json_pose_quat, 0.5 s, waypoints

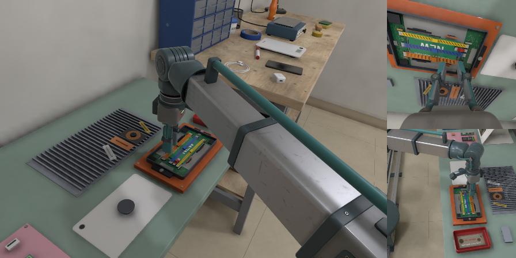R 705 -339 52, 0 0 -100, -23 97 0, 24. Camera 403 129 509, 37 -72 -58, -85 -51 10
{"arm": {"position": [0.705, -0.339, 0.052], "rotation": [0.001, 0.115, -0.993, 0.000], "gripper": 0.024}}

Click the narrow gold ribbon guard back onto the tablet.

{"arm": {"position": [0.798, -0.380, 0.052], "rotation": [-0.001, 0.401, -0.916, 0.001], "gripper": 0.052}}
